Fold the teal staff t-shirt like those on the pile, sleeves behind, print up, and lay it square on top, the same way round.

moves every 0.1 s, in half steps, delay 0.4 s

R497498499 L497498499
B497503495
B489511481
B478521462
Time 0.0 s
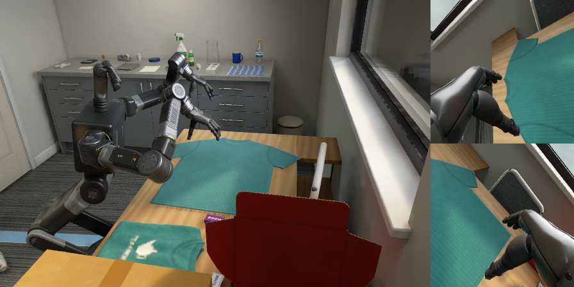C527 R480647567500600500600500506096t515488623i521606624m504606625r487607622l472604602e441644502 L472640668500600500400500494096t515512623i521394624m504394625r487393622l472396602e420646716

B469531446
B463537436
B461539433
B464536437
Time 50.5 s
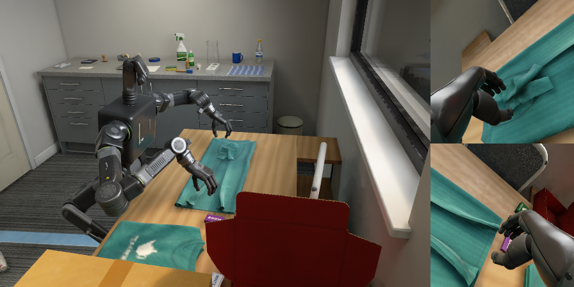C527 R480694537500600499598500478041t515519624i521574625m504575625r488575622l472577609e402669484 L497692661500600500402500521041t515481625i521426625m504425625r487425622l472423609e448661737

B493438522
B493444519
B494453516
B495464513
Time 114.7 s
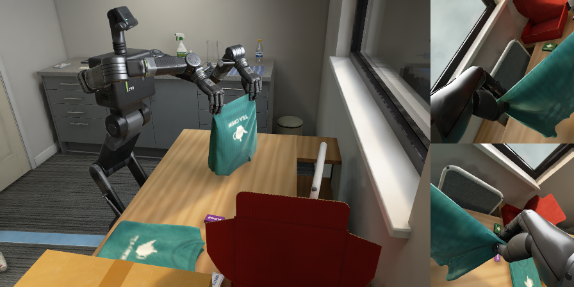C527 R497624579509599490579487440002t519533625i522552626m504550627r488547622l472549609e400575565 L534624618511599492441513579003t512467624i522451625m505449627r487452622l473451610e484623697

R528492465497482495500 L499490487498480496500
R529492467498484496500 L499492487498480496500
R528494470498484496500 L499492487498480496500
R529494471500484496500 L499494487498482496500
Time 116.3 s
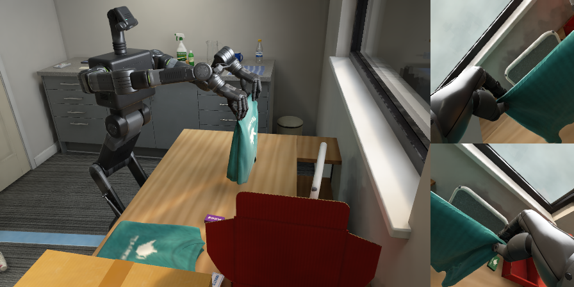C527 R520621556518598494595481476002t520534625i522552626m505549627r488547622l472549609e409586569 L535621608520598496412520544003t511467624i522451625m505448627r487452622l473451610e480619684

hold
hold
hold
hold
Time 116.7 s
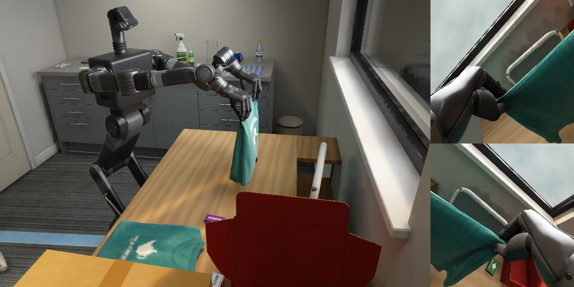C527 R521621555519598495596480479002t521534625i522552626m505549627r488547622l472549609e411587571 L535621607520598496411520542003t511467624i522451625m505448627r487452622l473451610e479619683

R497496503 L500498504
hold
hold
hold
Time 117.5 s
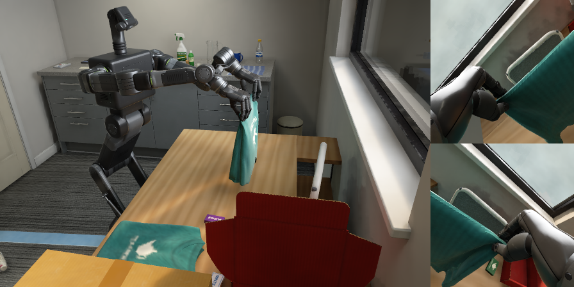C527 R521621555519598494596480479002t521534625i522552626m505549627r488547622l472549609e411587571 L536621607520598496411520542003t511467624i522451625m505448627r487452622l473451610e479619683

hold
hold
hold
hold
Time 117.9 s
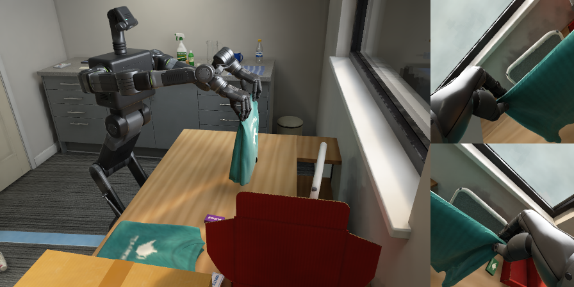C527 R521621555519598494596480479002t521534625i522552626m505549627r488547622l472549609e411587571 L536621607520598496411520542003t511467624i522451625m505448627r487452622l473451610e479619683

B500499500
B501495500
B502489501
B503482502
B504474502
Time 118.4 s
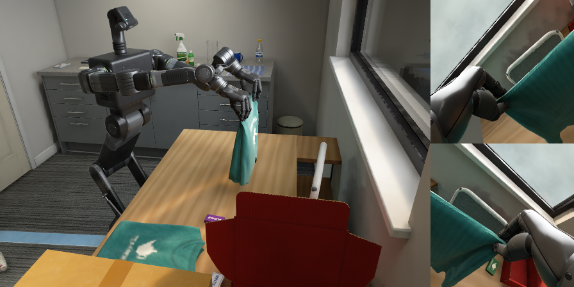C527 R521621555519598494596480479002t521534625i522552626m505549627r488547622l472549609e411587571 L536621607520598496411520542003t511467624i522451625m505448627r487452622l473451610e479619683

B504468502
B505462503
B507456504
B508450504
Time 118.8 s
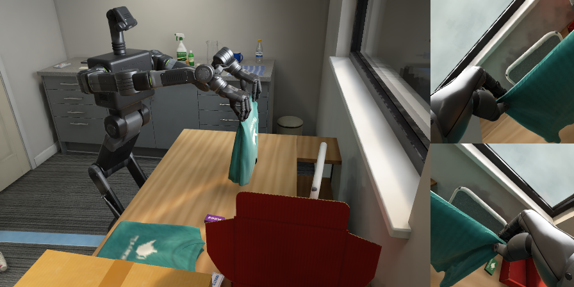C527 R520621552519598494596480479002t521534625i522552626m505549627r488547622l472549609e409587565 L534621604520598496411520541003t511467624i522451625m505448627r487452622l473451610e477619677

B508446505
B509442505
B510438505
B510435505
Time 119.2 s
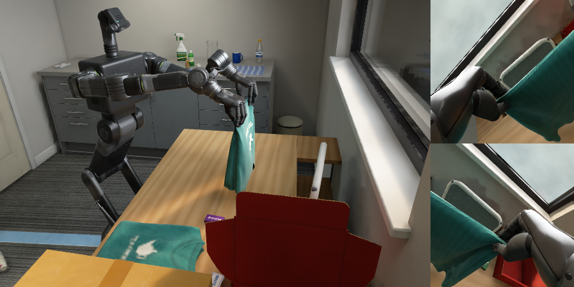C527 R514621537519598495596480480002t521534625i522552626m505549627r488547622l472549609e403587549 L528621590521598496411520541003t511467624i522451625m505448627r487452622l473451610e470619662

R495498498 B510433506
B510431506
B510430506
B510431505
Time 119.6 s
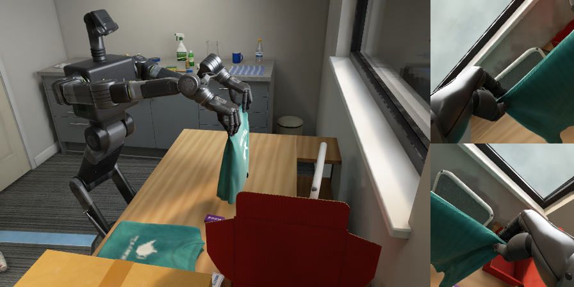C527 R507621517519598495596480481002t521534625i522552626m505549627r488547622l472549609e395587526 L520621569521598497410520540003t511467624i522451625m505448627r487452622l473451610e461619640

B511431506
B511432506
B510433506
B509436505
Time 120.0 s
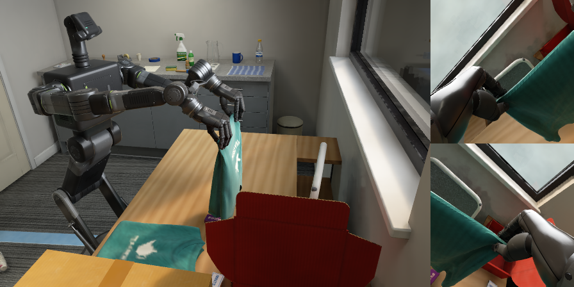C527 R499621495519598495596480482002t521534625i522553626m505549627r488547622l472549609e388587506 L512621548521598497410520538003t511467624i522451625m505448627r487452622l473451610e452619621

B509441504
B509444504
B508449504
B507453504
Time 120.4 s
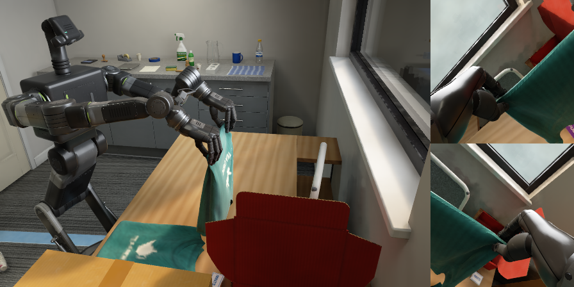C527 R491621468520598496597480484002t521534625i522553626m505549627r488547622l472549609e379587475 L502621521521598498409520537003t511467624i522451625m505448627r487452622l473451610e440619591

B506459504
B505465503
B504472502
B503478502
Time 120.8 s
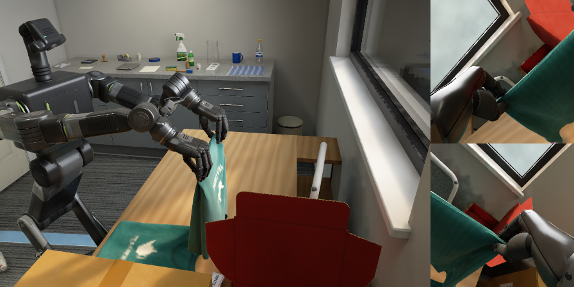C527 R484621449520598496597480485002t521534625i522553626m505549627r488547622l472549609e373587454 L495621501521598498409520535003t511467624i522451625m505448627r487452622l473451610e433619572

B502486502
B501492501
hold
hold
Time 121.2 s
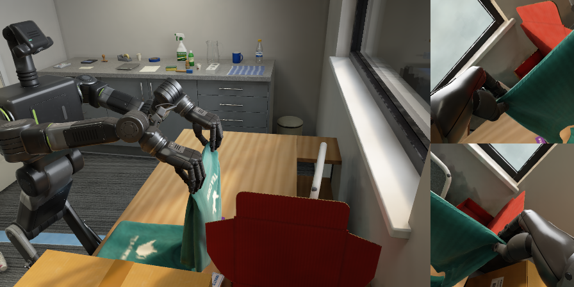C527 R481621436520598496597480486002t521534625i522553626m505549627r488547622l472549609e369587443 L491621489521598498408520535003t511467624i522451625m505448627r487452622l473451610e429619561

hold
hold
hold
hold
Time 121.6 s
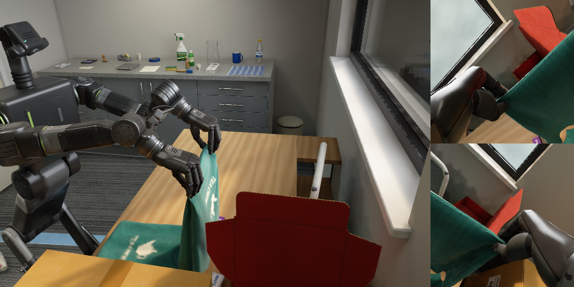C527 R480621434520598496597480486002t521534625i522553626m505549627r488547622l472549609e369587441 L490621487521598498408520535003t511467624i522451625m505448627r487452622l473451610e428619559

hold
hold
hold
hold
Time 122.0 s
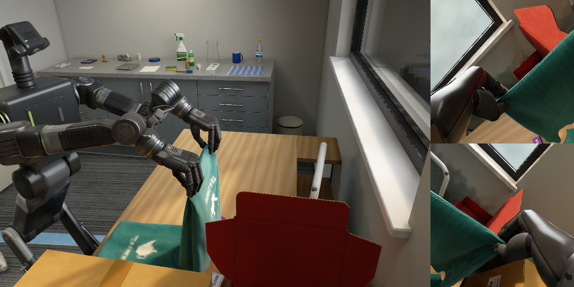C527 R480621435520598496597480486002t521534625i522553626m505549627r488547622l472549609e369587441 L490621488521598498408520535003t511467624i522451625m505448627r487452622l473451610e428619559

hold
hold
hold
hold
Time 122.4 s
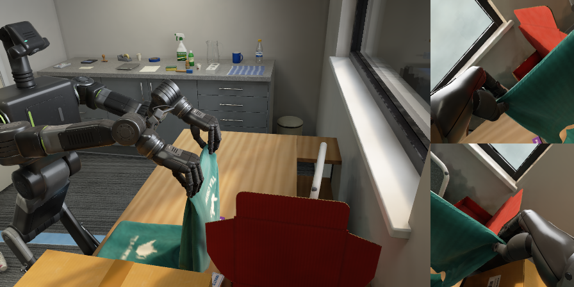C527 R480621435520598496597480486002t521534625i522553626m505549627r488547622l472549609e369587441 L490621488521598498408520535003t511467624i522451625m505448627r487452622l473451610e428619559

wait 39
R497502503 L497502503
R497506503 L498508505
R496510506498500501500 L498514505498500501500
R498510505 L500516504
R498512505496500502500 L498516505497498503500
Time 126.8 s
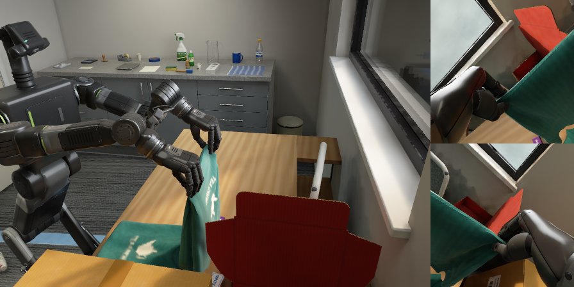C527 R480621435520598496597480486002t521534625i522553626m505549627r488547622l472549609e369587441 L490621488521598498408520535003t511467624i522451625m505448627r487452622l473451610e428619559

R498514505 L499516507
R496514506496500502500 L499518507
R495512504 L498518505498500501500
R495512504498500501500 L496518506496500502500
